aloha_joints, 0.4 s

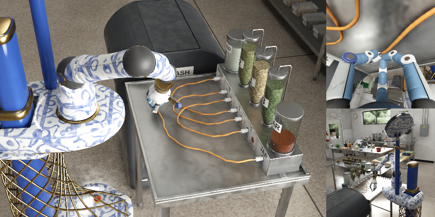R joints 45 58 62 132 -53 33 -149, 349 145 26, -16 38 -91, -92 -40 -1, 6, tips 0 -15 145, 6 7 142, -4 9 142. Torso joints 536. Base. Camera 310 -1308 1205, 4 77 -63, 100 -4 2
[0.779, 1.014, 1.085, 2.304, -0.926, 0.573, -2.601, 0.04, 0.000, -0.015, 0.145, 0.006, 0.007, 0.142, -0.004, 0.009, 0.142, 0.536, 0.000, 0.000, 0.000]

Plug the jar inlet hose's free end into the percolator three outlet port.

[0.960, 0.923, 1.182, 2.279, -0.784, 0.593, -2.520, 0.18, 0.000, 0.016, 0.124, -0.021, -0.013, 0.115, 0.023, -0.013, 0.114, 0.537, 0.000, 0.000, 0.000]
